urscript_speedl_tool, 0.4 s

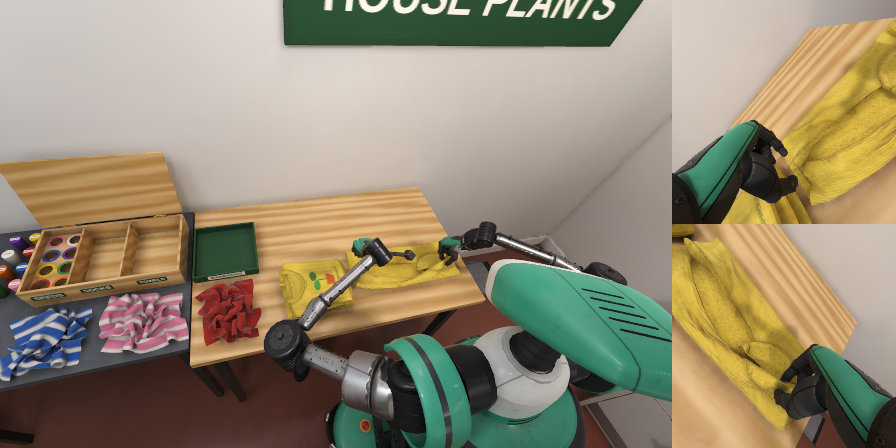R 496 911 616, 13 97 -23, -47 26 84, 0, tips 16 39 123, 16 55 124, 7 45 63, -10 43 56, -22 41 51. L 189 879 573, -5 100 -4, 1 -4 -100, 18, tips 15 -24 125, 15 -70 125, 7 -43 75, -10 -41 66, -21 -39 60. Base. Camera 971, 8 76 64, 99 -10 0

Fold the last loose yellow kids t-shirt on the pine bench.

speedl(in_tool([-0.007, 0.037, 0.027, 0.20, 0.01, -0.02]), a=5) # right
rq_move(255) # right
set_thumb([0.000, 0.000, 0.000]) # right
set_index([0.000, 0.000, 0.000]) # right
set_middle([0.000, 0.000, 0.000]) # right
set_ring([0.000, 0.000, 0.000]) # right
set_little([0.000, 0.000, 0.000]) # right
speedl(in_tool([0.000, 0.000, 0.000, 0.00, 0.00, 0.00]), a=5) # left
rq_move(207) # left
set_thumb([0.000, 0.000, 0.000]) # left
set_index([0.000, 0.000, 0.000]) # left
set_middle([0.000, 0.000, 0.000]) # left
set_ring([0.000, 0.000, 0.000]) # left
set_little([0.000, 0.000, 0.000]) # left
set_base([0.000, 0.000, 0.000])
